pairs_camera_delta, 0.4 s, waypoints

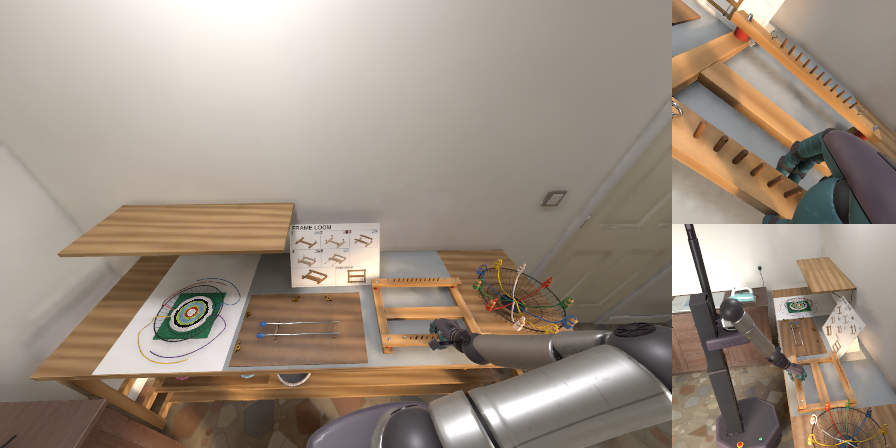R 373 426 828, 1 77 63, -1 -63 77, 30, tips 15 23 124, 24 68 125, 6 68 125, -10 43 56, -22 42 51. Base. Camera 890, 0 -80 -60

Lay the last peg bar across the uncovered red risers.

position x=+0 y=+0 z=+0 rotation rx=+0.0 ry=+0.0 rz=+0.0 grip=+10 thumb thumb_x=+0 thumb_y=-6 thumb_z=+0 index index_x=+0 index_y=+6 index_z=+0 middle middle_x=+0 middle_y=+6 middle_z=+0 ring ring_x=+0 ring_y=+0 ring_z=+0 little little_x=+0 little_y=+0 little_z=+0 | base forward=+0 left=+0 turn_left=+0.0
